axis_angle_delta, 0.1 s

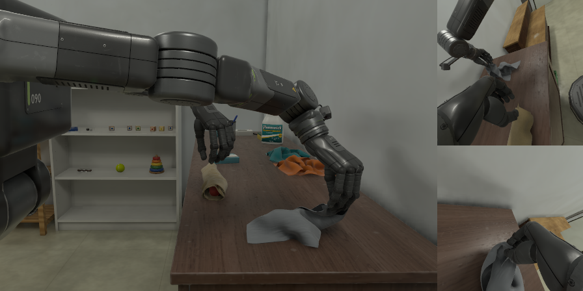R 646 -8 868, -1 0 -100, 70 -71 -1, 0, tips 15 42 125, 21 54 126, 3 50 125, -13 47 122, -28 49 109. L 388 196 917, 0 0 -100, -58 82 0, 24, tips 15 -27 124, 21 -66 125, 4 -66 125, -12 -67 121, -28 -69 109. Base. Camera 377 -670 1108, 4 98 -18, 100 -4 1

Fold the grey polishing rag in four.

right position: 2.1 -0.1 -1.2; rotation: -0.01 -1.00 0.00 0.4; thumb: 0.2 2.2 -0.9; index: -0.1 -1.5 -0.6; middle: 0.1 -0.6 -0.3; ring: 0.0 0.0 0.0; little: 0.0 0.1 0.0
left position: 0.0 0.0 0.0; gripper: 2.4; thumb: 0.0 0.0 0.0; index: 0.0 0.0 0.0; middle: 0.0 0.0 0.0; ring: 0.0 0.0 0.0; little: 0.0 0.0 0.0
base: 0.0 0.0 0.0
